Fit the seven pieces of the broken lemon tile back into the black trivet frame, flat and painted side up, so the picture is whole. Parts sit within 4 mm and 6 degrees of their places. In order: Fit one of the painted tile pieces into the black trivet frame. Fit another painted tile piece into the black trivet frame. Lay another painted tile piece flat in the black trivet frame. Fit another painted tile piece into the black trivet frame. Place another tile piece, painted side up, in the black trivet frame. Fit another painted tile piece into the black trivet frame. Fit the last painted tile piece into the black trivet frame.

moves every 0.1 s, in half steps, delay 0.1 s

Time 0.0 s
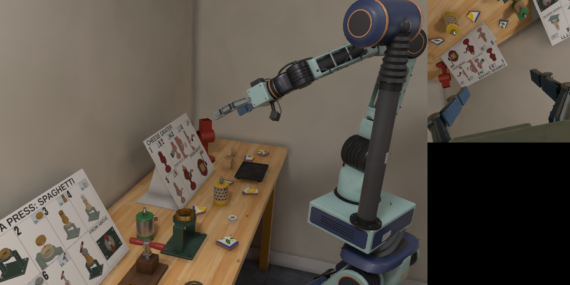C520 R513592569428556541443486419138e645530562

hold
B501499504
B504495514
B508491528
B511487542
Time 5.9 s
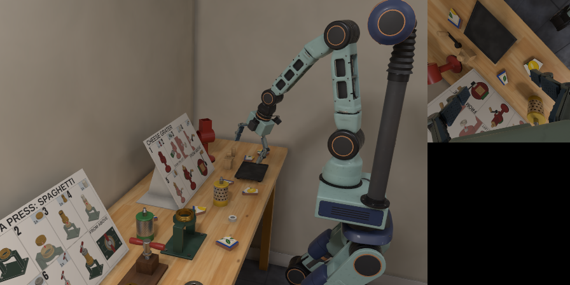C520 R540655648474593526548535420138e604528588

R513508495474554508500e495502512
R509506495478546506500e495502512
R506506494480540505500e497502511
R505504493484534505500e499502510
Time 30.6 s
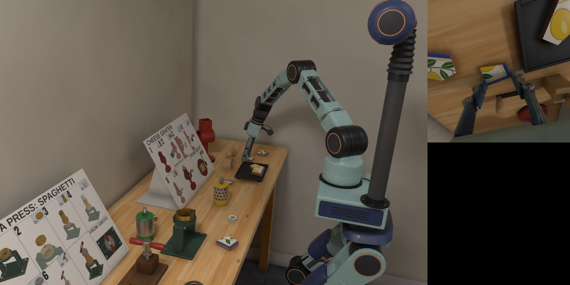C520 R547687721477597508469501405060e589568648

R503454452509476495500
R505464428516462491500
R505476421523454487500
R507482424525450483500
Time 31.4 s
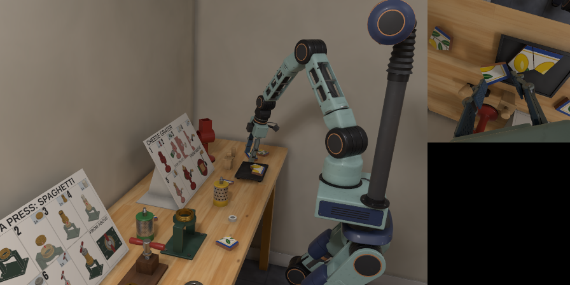C520 R548677696483596523526527407060e591546628

R504496431491444489500e529486495
R505498433482446489500e533496509
R505498433474450492500e532506523
R504500431468452493500
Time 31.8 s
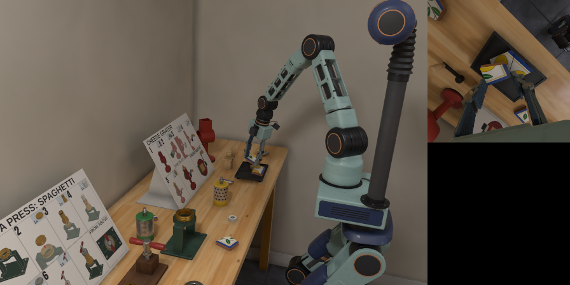C520 R550676679484598509568517428060e598543626

R504504431466454497500
R503510434469458499500
R502518448479470500500
R501524465488482500500
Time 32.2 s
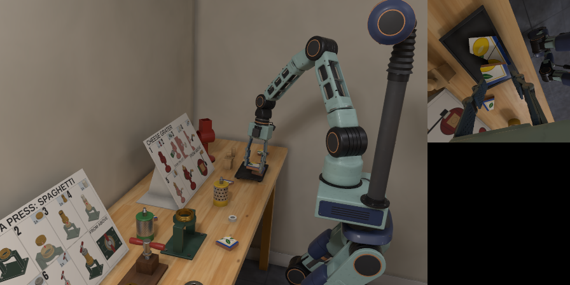C520 R551677666488598485587503450060e601546631

R502516483495490499500
R500506493
hold
hold
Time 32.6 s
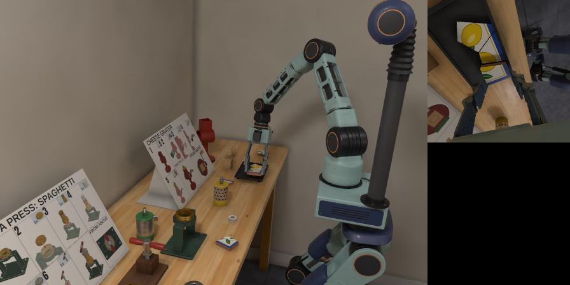C520 R551680661490597478591500458060e601548634

R500506500499502503500
R500512500
R499514503
R499510505
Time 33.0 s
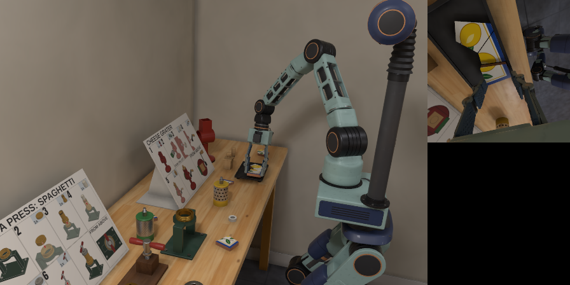C520 R551682661489597478591501458060e601549635

R499508505
R501508502
R503506498
R505504497
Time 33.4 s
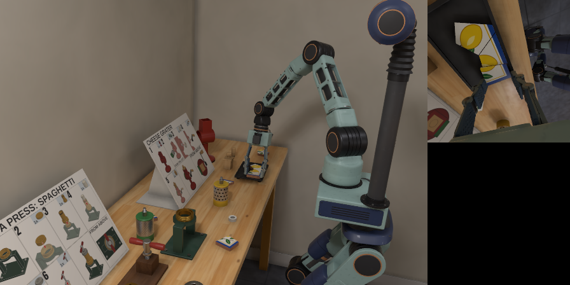C520 R551684662489597478591501458060e600550637

R503502498
R500502500
hold
R500502500
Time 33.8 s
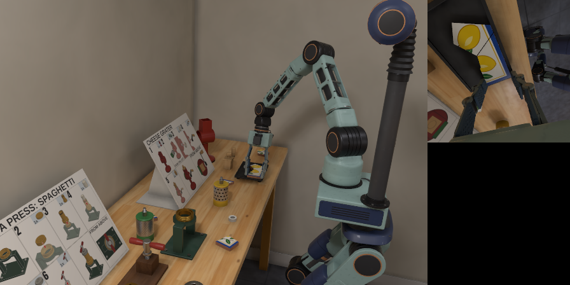C520 R551684661489597478591501458060e600550637

hold
hold
R500502500500500500510
R500502500500500500507
hold
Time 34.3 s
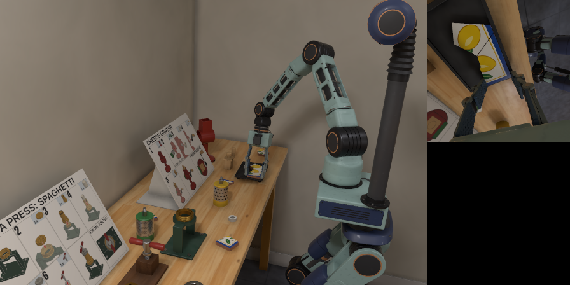C520 R551684661489597478591501458064e600550636

hold
R500492500
R500476500
R495466484501494502508
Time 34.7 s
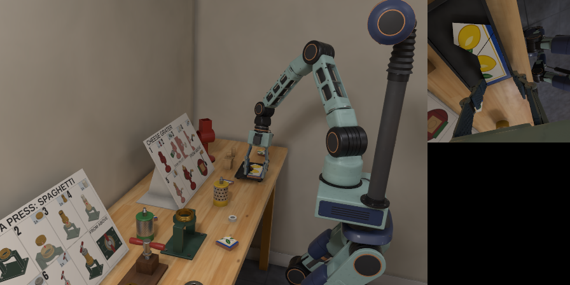C520 R551683661489597478591501458067e600550636

R487462457503482505500
R479468427504468507500
R472480403508456509500e503470457
R468490389509446511500
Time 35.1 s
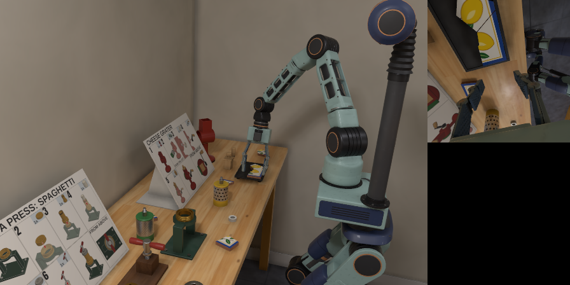C520 R548676650489597479597506474075e601544629

R470496392509442511500
R470498395509440511500
R473498400509440511500
R474498407509440511500
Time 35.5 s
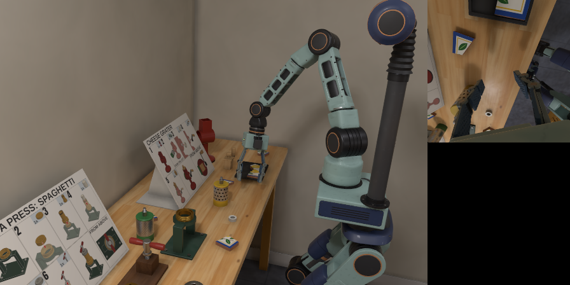C520 R541675626489598482597514519075e600539620

R474498411509438511500
R475498413506438510500e488498486
R476500414506440510500e484500488
R477500416509440511500e479498484
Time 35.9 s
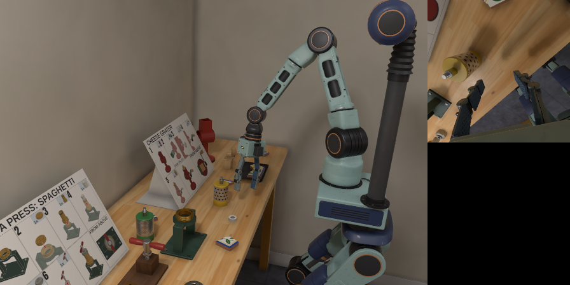C520 R535675604490598484573518566075e595537613

R477498416509440511500
R476498414508440509500
R474500415508440509500
R475500413509438508500
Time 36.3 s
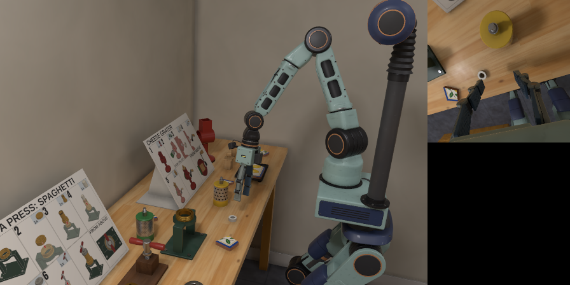C520 R530675588489598486540517590075e591536609

R476500410509438508500
R475500408509438508500
R473498409507440508500
R471498401507440508500e450518478
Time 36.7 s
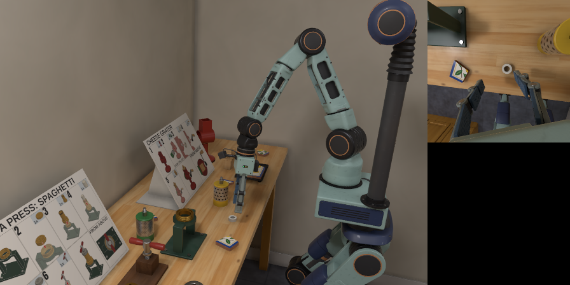C520 R525675568489599489492510599075e582537603

R470500395508442507500e443522473
R470504392508444507500
R470506392507450505500
R476512410505462504500
